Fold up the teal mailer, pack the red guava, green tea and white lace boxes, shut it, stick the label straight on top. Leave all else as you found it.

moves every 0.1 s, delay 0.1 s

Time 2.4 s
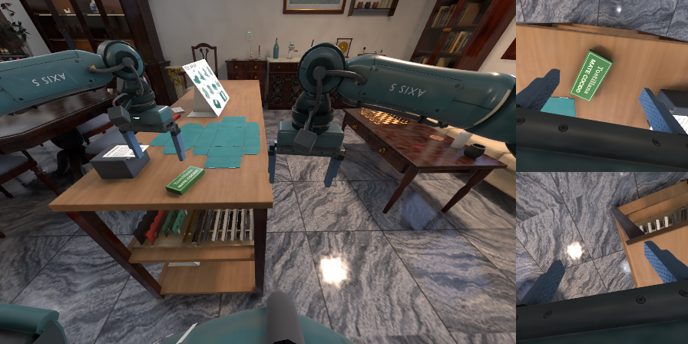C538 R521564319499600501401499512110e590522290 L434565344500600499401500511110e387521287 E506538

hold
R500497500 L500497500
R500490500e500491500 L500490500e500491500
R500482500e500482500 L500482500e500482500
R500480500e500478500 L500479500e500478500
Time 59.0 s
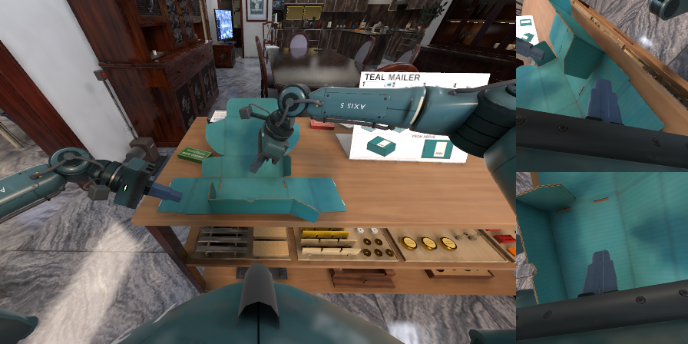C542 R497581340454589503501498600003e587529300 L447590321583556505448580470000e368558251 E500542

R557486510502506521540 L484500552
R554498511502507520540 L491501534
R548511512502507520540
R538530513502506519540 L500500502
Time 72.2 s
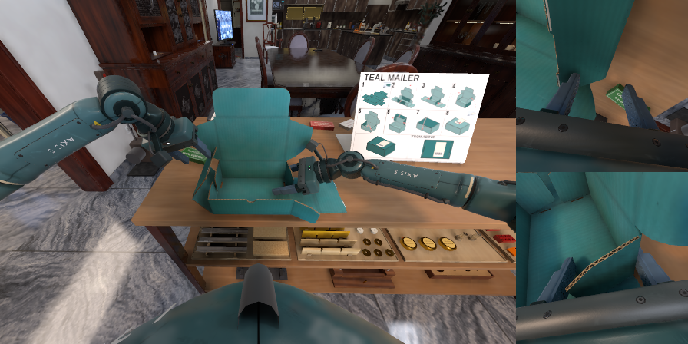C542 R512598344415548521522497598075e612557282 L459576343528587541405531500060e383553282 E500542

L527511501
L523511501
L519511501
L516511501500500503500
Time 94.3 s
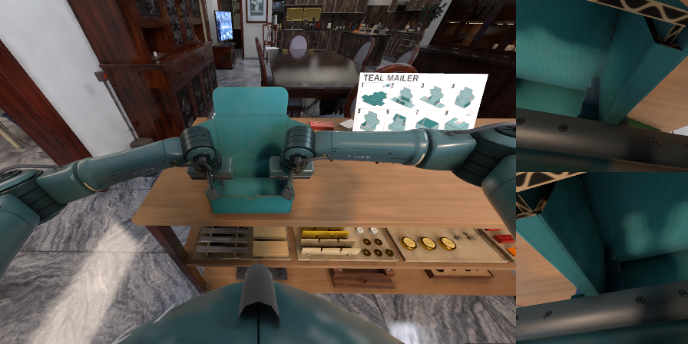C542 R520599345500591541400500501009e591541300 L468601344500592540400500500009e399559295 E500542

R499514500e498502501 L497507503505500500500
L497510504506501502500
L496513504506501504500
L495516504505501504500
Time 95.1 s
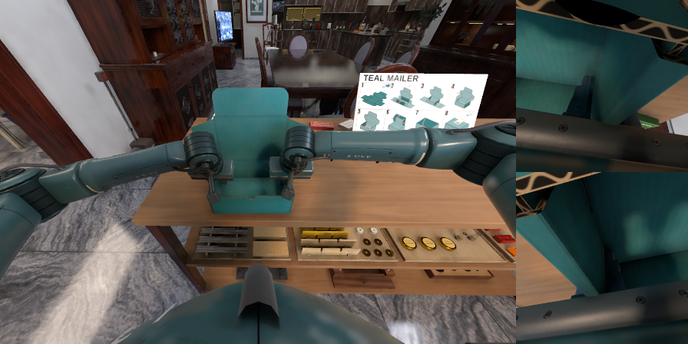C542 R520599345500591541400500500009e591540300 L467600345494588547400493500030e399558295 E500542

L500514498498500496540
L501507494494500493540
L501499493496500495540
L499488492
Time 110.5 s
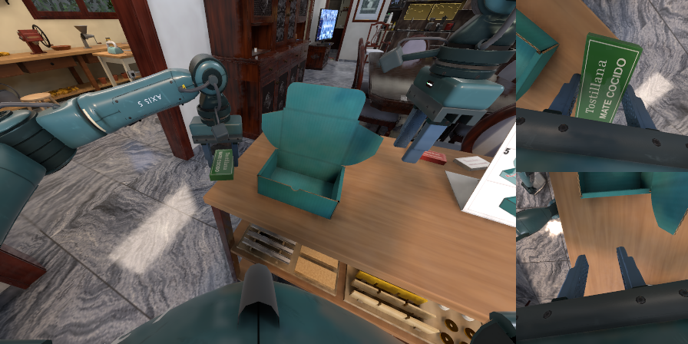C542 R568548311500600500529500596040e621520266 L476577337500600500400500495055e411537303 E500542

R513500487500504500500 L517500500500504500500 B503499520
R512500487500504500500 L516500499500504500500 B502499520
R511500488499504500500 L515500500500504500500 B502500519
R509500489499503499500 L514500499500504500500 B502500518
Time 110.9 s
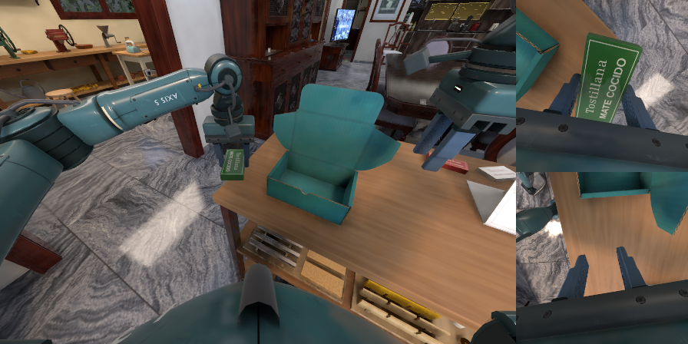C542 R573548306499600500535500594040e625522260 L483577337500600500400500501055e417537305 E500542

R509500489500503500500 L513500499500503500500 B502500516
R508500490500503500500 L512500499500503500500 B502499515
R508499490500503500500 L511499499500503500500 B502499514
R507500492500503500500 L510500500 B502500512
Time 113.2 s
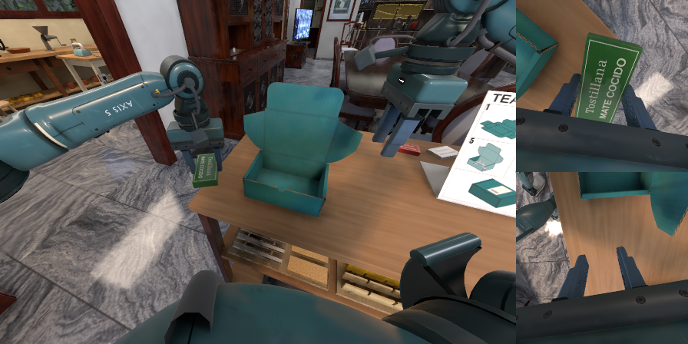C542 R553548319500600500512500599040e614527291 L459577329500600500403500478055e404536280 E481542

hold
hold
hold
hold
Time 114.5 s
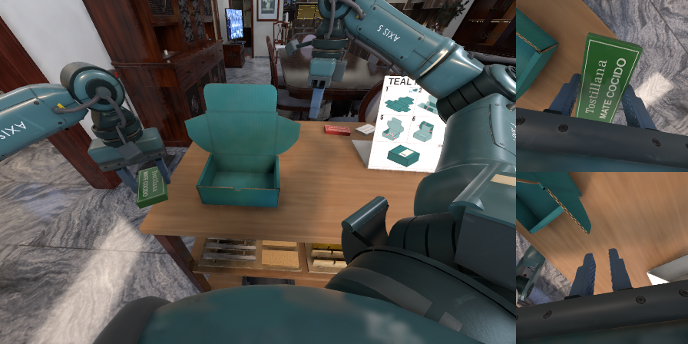C542 R536549359500600499545501589020e592527319 L436577317500600500410500456055e394536257 E468542

R514509550504533500500e489496507
R515514543507532500500e494502505
R516519538509531501500e500504501
R518522534510531501500
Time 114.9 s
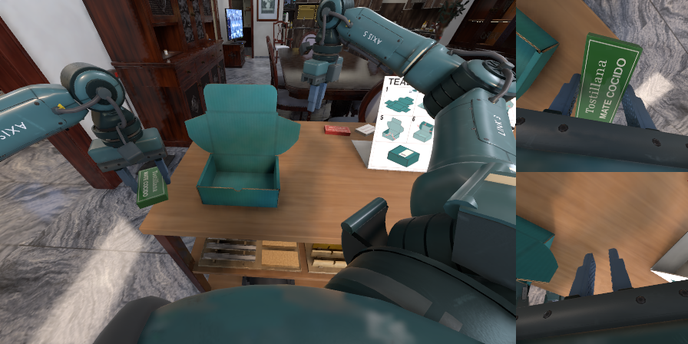C542 R542554379500600505580497559020e588526323 L436577317500600500410500456055e394536256 E468542

R518523531510530501500
R518523531510530501500
R518523531510531501500
R519523531511531501500
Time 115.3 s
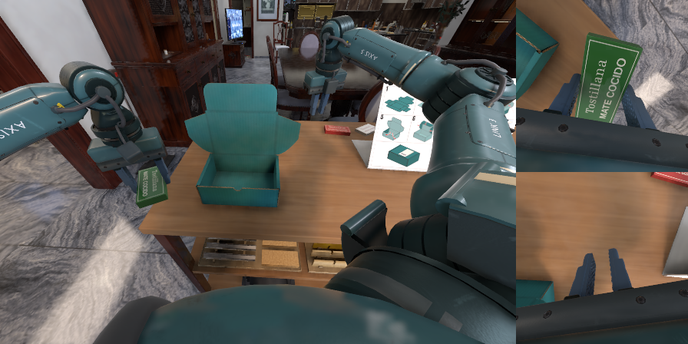C542 R550563392503598517598494519020e589528322 L436576317500600500410500456055e394536257 E468542

R521523531511530501500
R527524534513528501500
R534525538516525499500
R543525541519519497500
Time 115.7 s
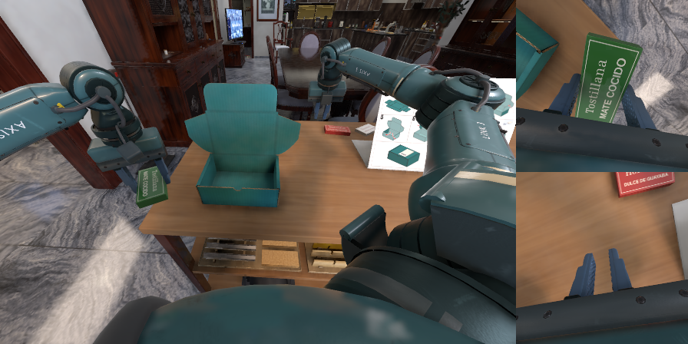C542 R560573406512595530597496476020e588531324 L436576317500600500410500456055e394536257 E468542

R550523541521513494500
R553522541522510493500e505510498
R550520538520508493500e501508499
R531512524513505496500
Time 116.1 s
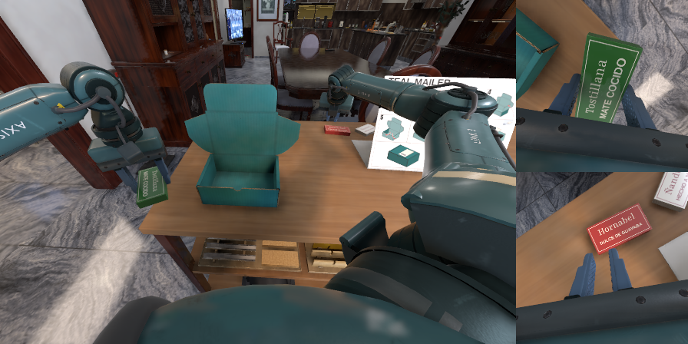C542 R580583423527581552590499456020e589536323 L436577317500600500410500456055e394536257 E468542

R511504509
R500499502502500499500
hold
R500500500
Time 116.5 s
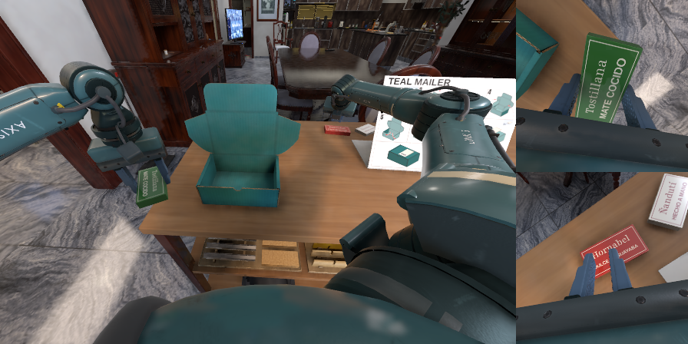C542 R585585428531576558588500453020e589537324 L436577317500600500410500456055e394536257 E468542

hold
hold
R500499500
R501498499
hold
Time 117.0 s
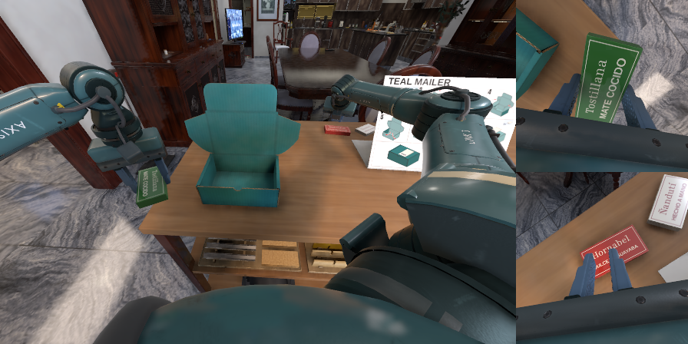C542 R586584427531576558588500453020e589537323 L436577317500600500410500456055e394536257 E468542

hold
hold
R509510507504500498500
R516520513508500496500
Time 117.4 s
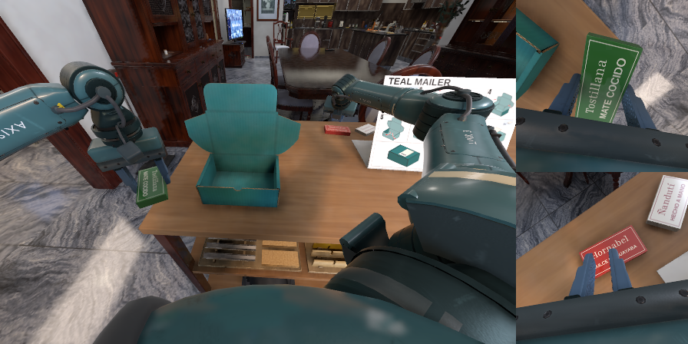C542 R586584427531575558588500453020e589537323 L436577317500600500410500456055e394536257 E468542

R515527510506500496500
R507525505503499498500
R502516501
R501506500501500500500
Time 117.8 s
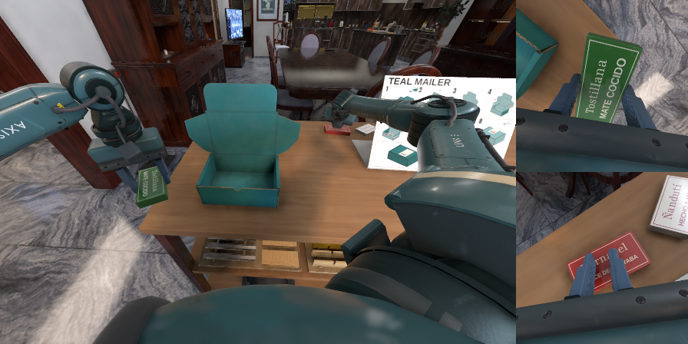C542 R591594431534570563588500453020e588541324 L436577317500600500410500456055e394536257 E468542

hold
hold
R497504497498500501500
R492506494496500502500
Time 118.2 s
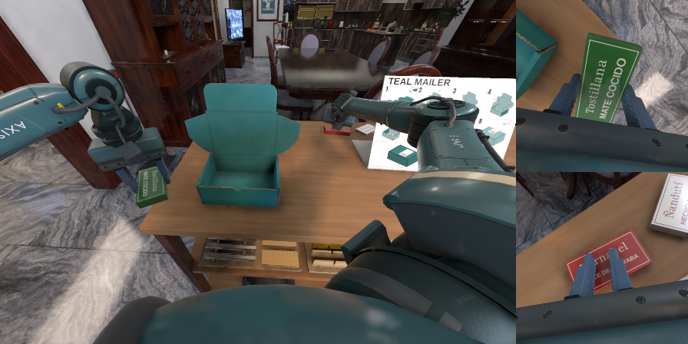C542 R591595431534569564588500453020e588541324 L436577317500600500410500456055e394536257 E468542

R486507490493500503500
R481507487490500504500
R474508483487500506500
R471508480486500507500
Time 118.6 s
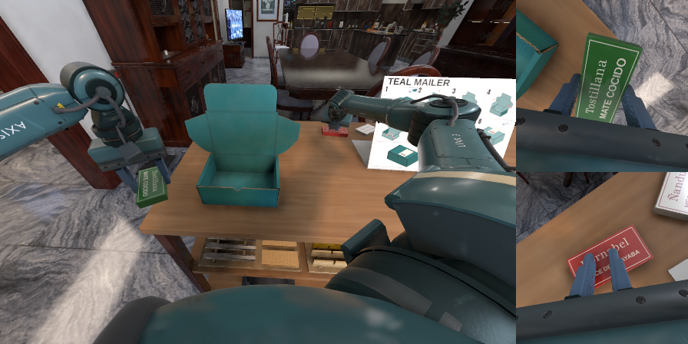C542 R585595427530576558588501453020e588541324 L436577317500600500410500456055e394536257 E468542

R469508478485500507500
R469508477485500507500
R469508477485500507500
R469508477486500506500e493496503
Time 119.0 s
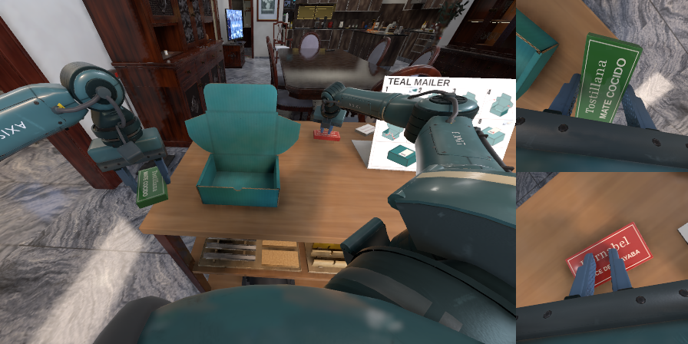C542 R573595419522588543588501453020e587539325 L436577317500600500410500456055e394536257 E468542

R470508477487499506500e494495503
R470508476487499506500
R470508476487500506500
R471508477488500505500
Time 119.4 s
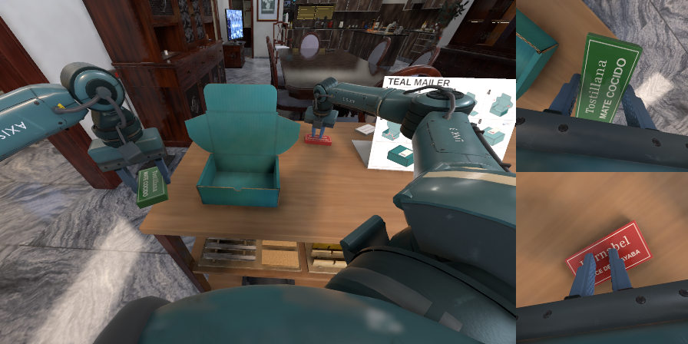C542 R561596410514595528588501453020e584538327 L436577317500600500410500456055e394536257 E468542

R481508484491500503500
R493507492
hold
R500507498498499500500
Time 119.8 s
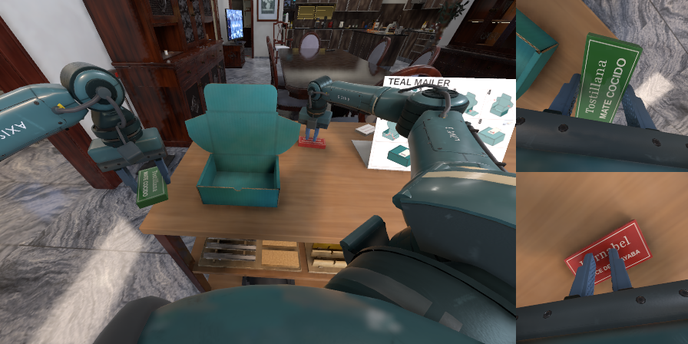C542 R554596405510597520588501453020e583537328 L436577317500600500410500456055e394536257 E468542

hold
hold
R500497498499500500540
R500488498498498499540
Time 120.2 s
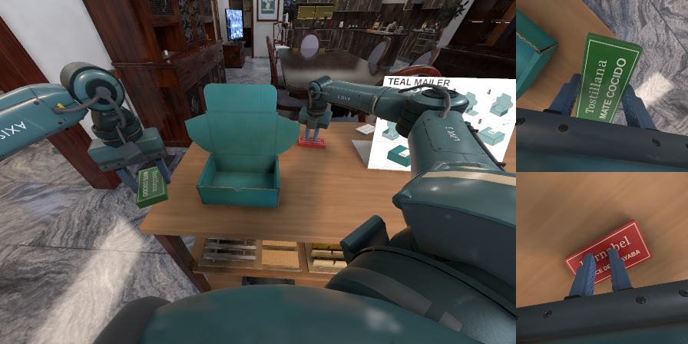C542 R554596405510598519588501453020e583537328 L436577317500600500410500456055e394536257 E468542

R500481499498487499540
R498480500497475499540
R498485500496469498540
R498490500495468498540
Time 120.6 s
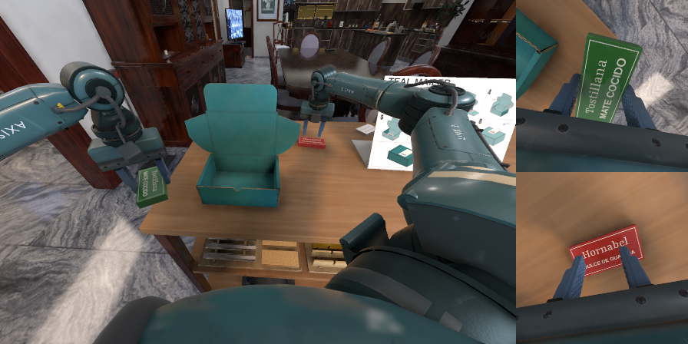C542 R554589405507598518597498475052e583536327 L436577317500600500410500456055e394536257 E468542

R497492499495468498500
R498493500496468499500
R498494499496468499500
R499495499496468498500
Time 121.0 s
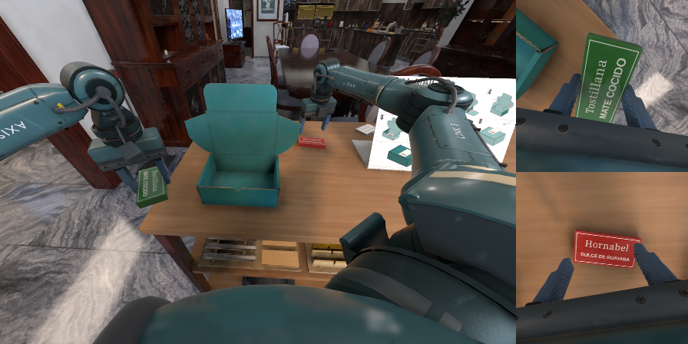C542 R553586404502599514598495521088e582535328 L436577317500600500410500456055e394536257 E468542

R498495499496468498500
R498495500496468498500
R498495500496468498500
R499495499495468498500e490495504
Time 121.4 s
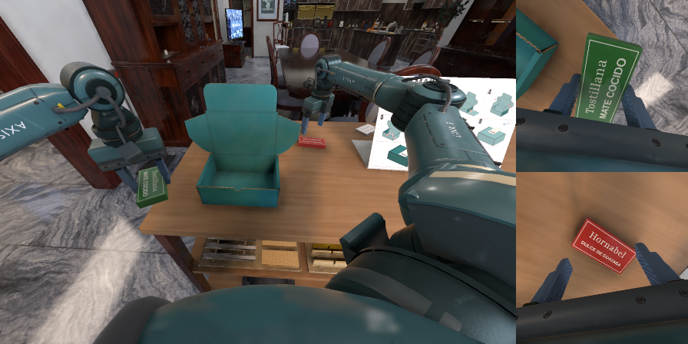C542 R552584404499600509578495563088e580534329 L436577317500600500410500456055e394536257 E468542

R499495499495468499500e490494503
R499495499496468499500
R499496499496468498500
R499495500496470498500
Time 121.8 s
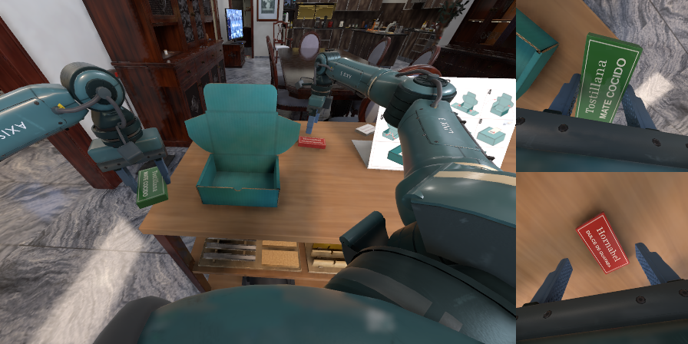C542 R552582404499600503541498591088e576533330 L436577317500600500410500456055e394536257 E468542

R500497500498481499500
hold
R501500500500499500500
hold
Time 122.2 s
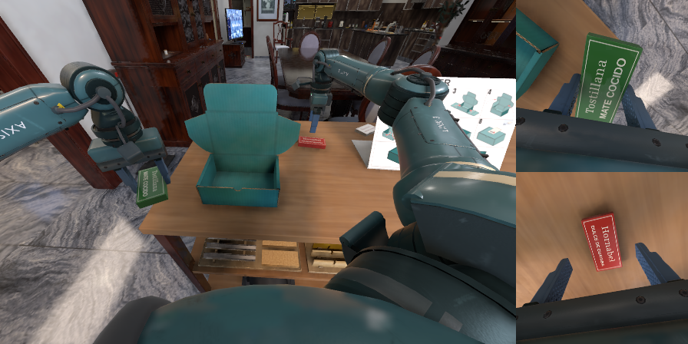C542 R552581404500600500519500598088e573532332 L436577317500600500410500456055e394536257 E468542

hold
hold
hold
R505514498
R510528497
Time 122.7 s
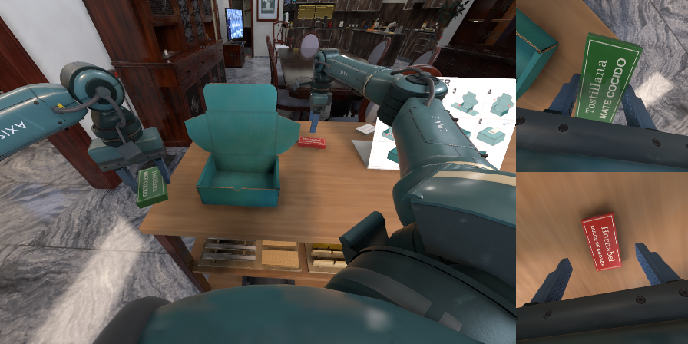C542 R552581404500600500519500598088e573532332 L436577317500600500410500456055e394536257 E468542

R511536497
R507534498
R503528499
R501522500
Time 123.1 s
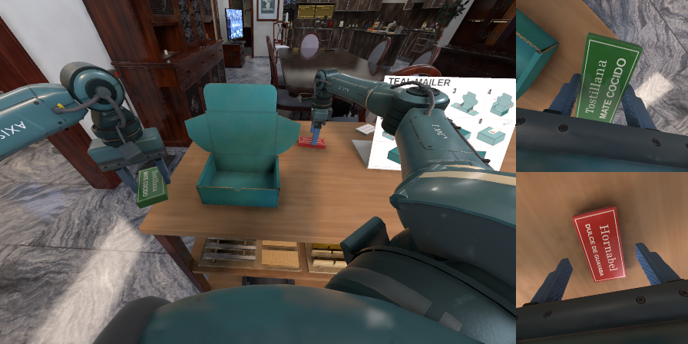C542 R555595403500600500519500598088e577537330 L436577317500600500410500456055e394536257 E468542

R500512500
hold
hold
hold
R500500500500501500460
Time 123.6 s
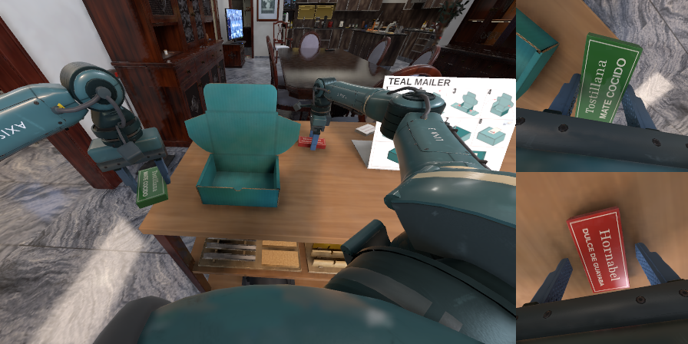C542 R555599403500600500519500598088e577540331 L436577317500600500410500456055e394536257 E468542

R500500500500500500460
R500500500500500500463
hold
hold
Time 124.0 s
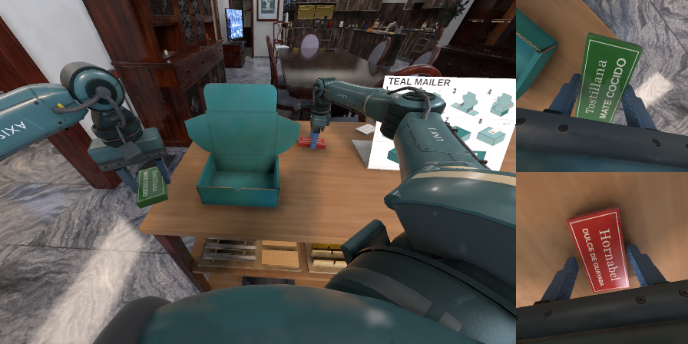C542 R555599403500600500520500598064e577539330 L436577317500600500410500456055e394536257 E468542

hold
hold
hold
R500486499
R499462498
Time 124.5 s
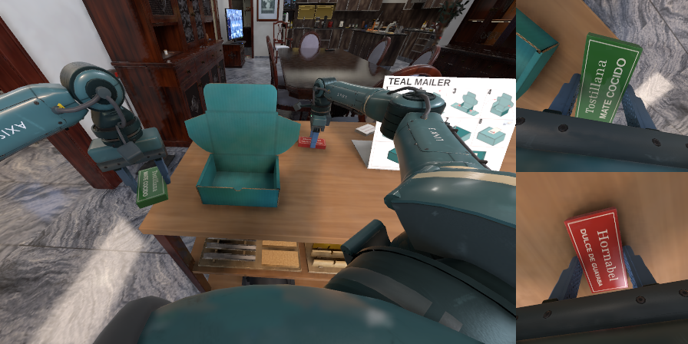C542 R555599403500600500520500598055e577540330 L436577317500600500410500456055e394536257 E468542

R495443493
R491439484500499500500
R488442476500498500500
R486445472499497500500
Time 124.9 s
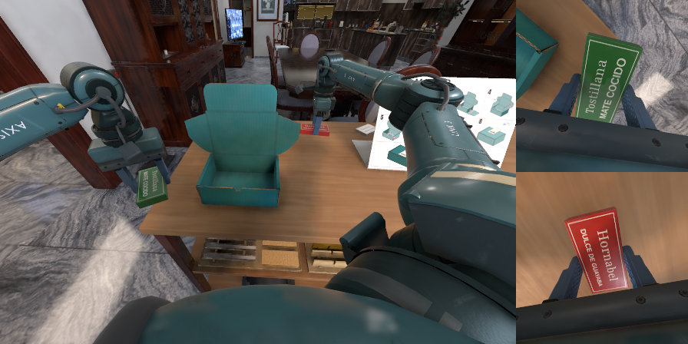C542 R554580399500600501519500598055e580533329 L436577317500600500410500456055e394536257 E468542

R484446470499497500500e509482491
R484446469499497500500
R484451465
R482456459499497500500
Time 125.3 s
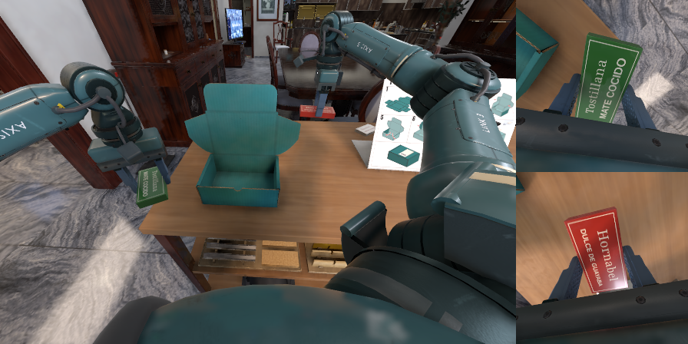C542 R548557387500600501515499599055e584526325 L436577317500600500410500456055e394536257 E468542

R482468452500497500500e513490489
R481481444500497500500e518492485
R482492440499497500500e519495484
R482496439498497501500e516497486
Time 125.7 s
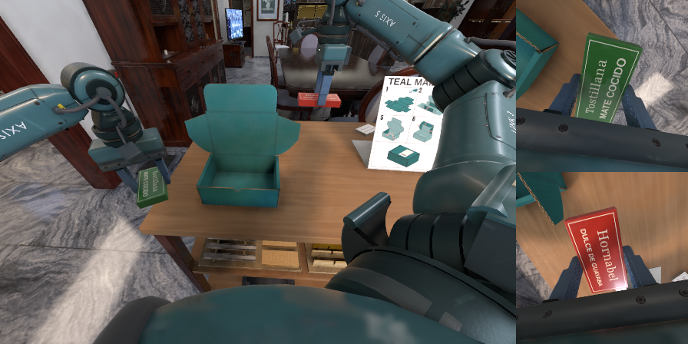C542 R541543367500600502511498599055e589522320 L436577317500600500410500456055e394536257 E468542

R478500440498497501500e511498490
R473506444499497500500e504497496
R465516455499498500500e494494503
R456527470
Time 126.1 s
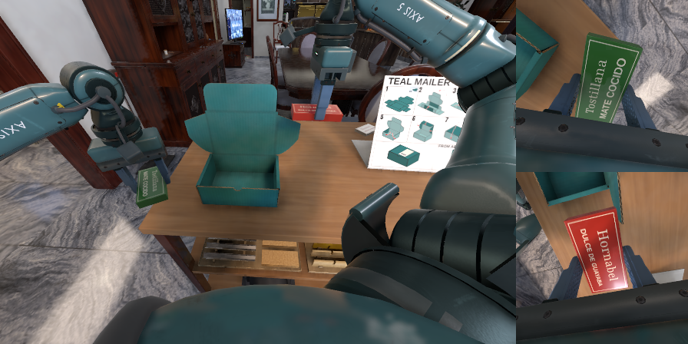C542 R532543343500600501507499600055e594521316 L436577317500600500410500456055e394536257 E468542

R450535481
R448537485
R449537490
R449538497e459492519
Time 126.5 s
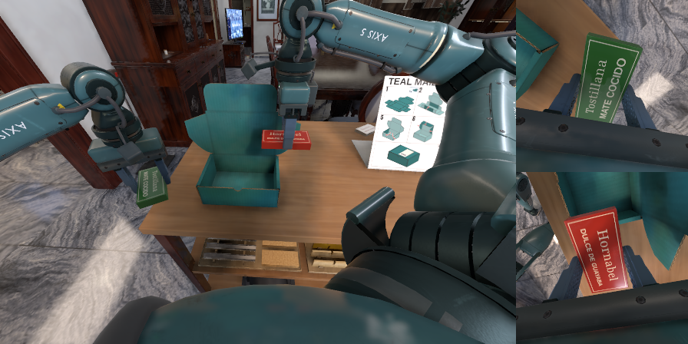C542 R513556333501600501506499600055e585517322 L436577317500600500410500456055e394536256 E468542

R449539507e455495519
R450539514e453501518
R461531514
R480516507
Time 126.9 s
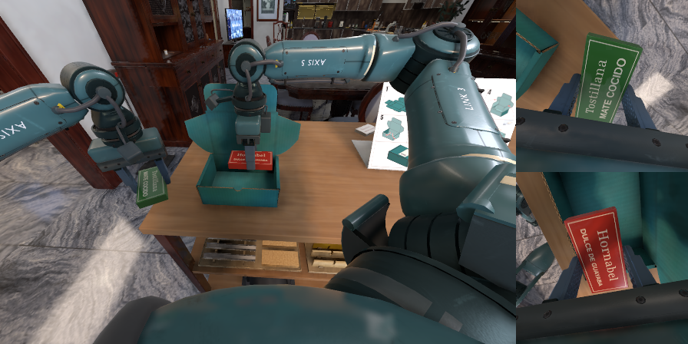C542 R492571335501600500507500600055e567515330 L436577317500600500410500456055e394536257 E468542

R495504502
hold
hold
hold
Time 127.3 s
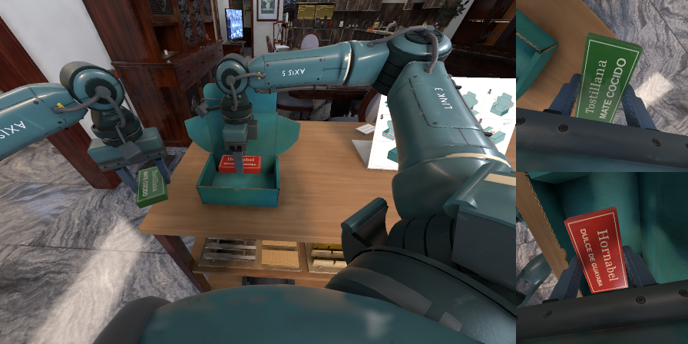C542 R487575337500600500507500600055e562516331 L436576317500600500410500456055e394536257 E468542

R499500500
R499501500
hold
hold
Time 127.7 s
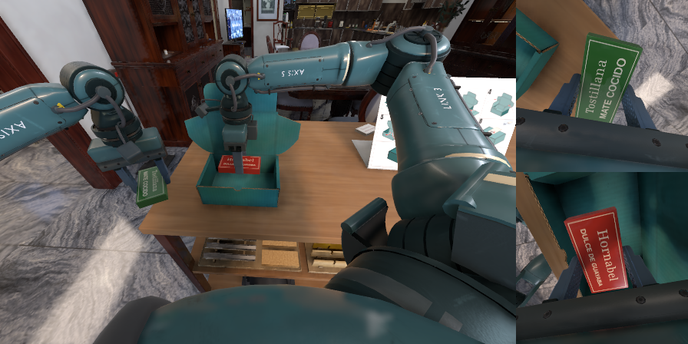C542 R487576337500600500507500600055e562516332 L436577317500600500410500456055e394536256 E468542

hold
R500516500
R500534500500499500500
R501543500
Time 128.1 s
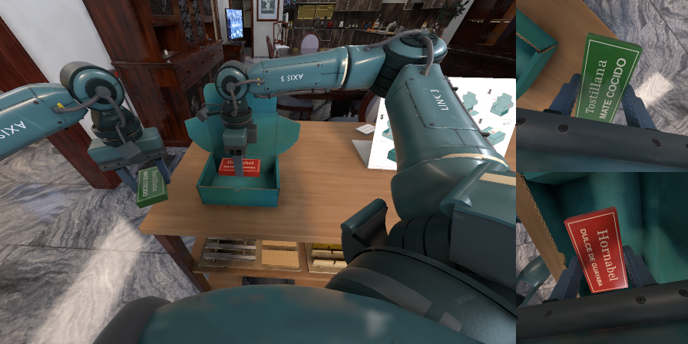C542 R487580338500600500506500600055e562517332 L436576317500600500410500456055e394536257 E468542

R500541499
R500534499
R500526500e496508503
R500514500e498502501
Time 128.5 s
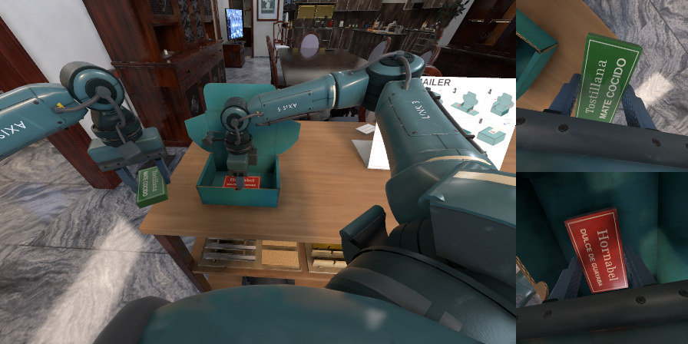C542 R487596337500600500506500600055e560524334 L436577317500600500410500456055e394536256 E468542

hold
R500500500
hold
R500500500500500500519
hold
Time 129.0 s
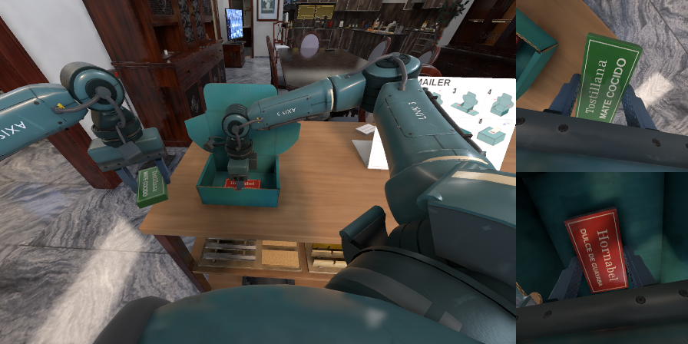C542 R487599337500600500506500600055e559525334 L436577317500600500410500456055e394536257 E468542

hold
hold
R500496500
R500475500
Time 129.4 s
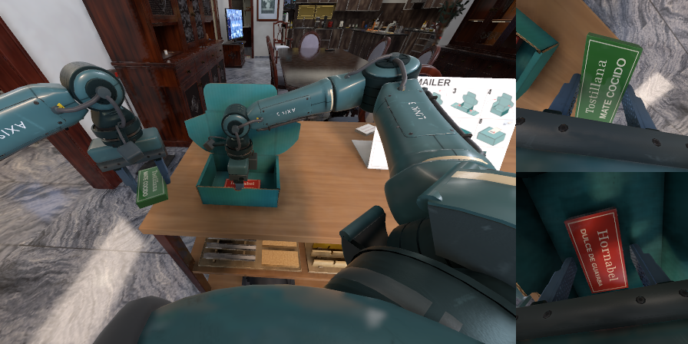C542 R487599337500600500506500600074e559525334 L436577317500600500410500456055e394536257 E468542

R501451500
R505438498
R513440495500501500500
R528449490e529484486
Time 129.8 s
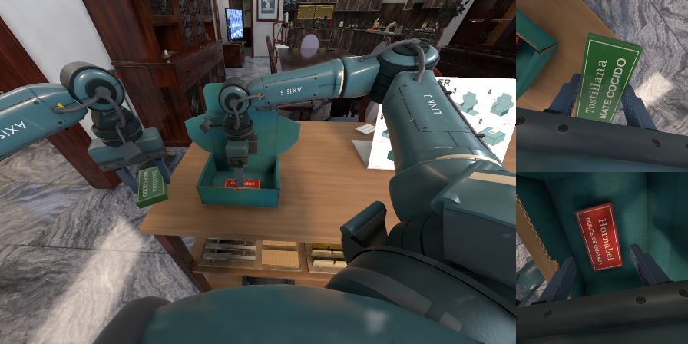C542 R488582337500600500506500600074e562519332 L436577317500600500410500456055e394536257 E468542

R542458487500502500500e541491482
R550466492500505500500e546500480
R553468501499509499500
R554469510499512499500
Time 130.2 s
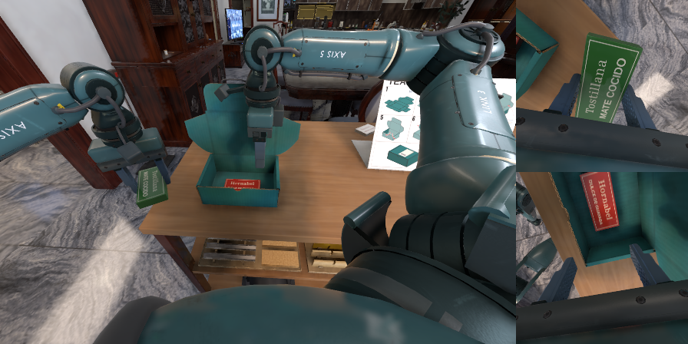C542 R503563333499600501509499600074e578516325 L436577317500600500410500456055e394536257 E468542

R554470517500514499500
R550474525500518499500
R545479533500523499500
R534489541500527499500
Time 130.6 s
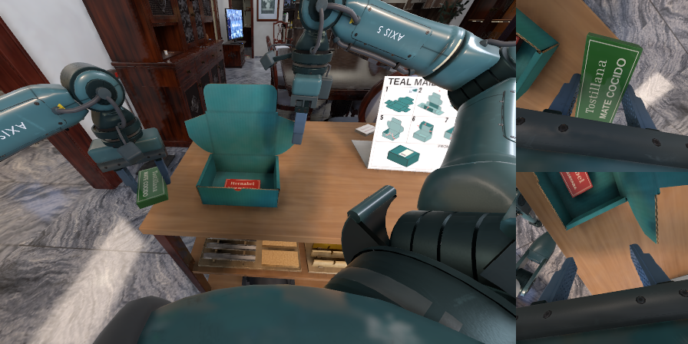C542 R525551339499600501529500596074e593521317 L436577317500600500410500456055e394536257 E468542

R523498547500529499500e498498501
R516504550500530499500e491493505
R514505551501531499500
R514506550501531499500
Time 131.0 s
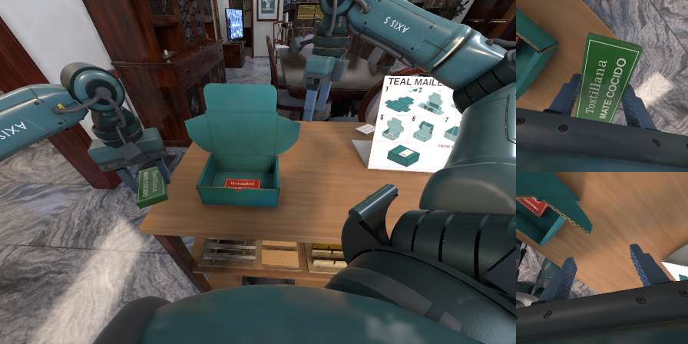C542 R536548357499600500564501577074e593521317 L436577317500600500410500456055e394536256 E468542

R515508548502531499500
R516513544505531498500
R518518539508530497500
R519522534510530497500
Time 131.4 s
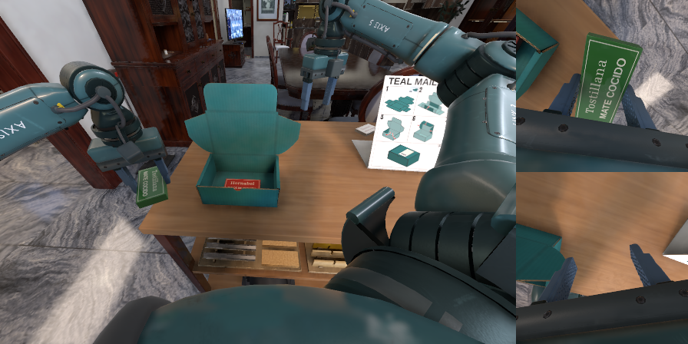C542 R542551376500600502591499542074e588520321 L436576317500600500410500456055e394536256 E468542

R520524531511529497500
R520526530511529497500
R520525530511529497500e498503503
R520524529511528496500
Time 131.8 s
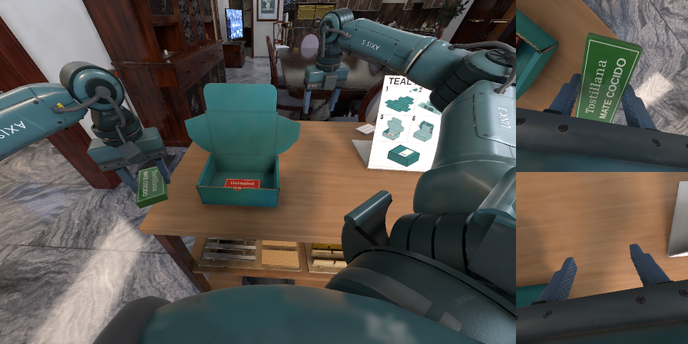C542 R550560390507599514600493500074e588523322 L436576317500600500410500456055e394536257 E468542

R521523528511528496500
R523524528511528496500
R526523528512527496500
R535522529515524493500
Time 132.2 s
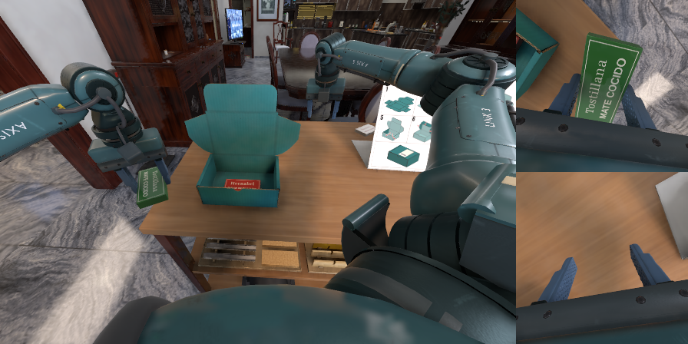C542 R559570402519596522591491459074e585524324 L436577317500600500410500456055e394536256 E468542

R545519529517520489500
R555516528519515486500
R560513527520512484500
R563512525520510482500e506517499
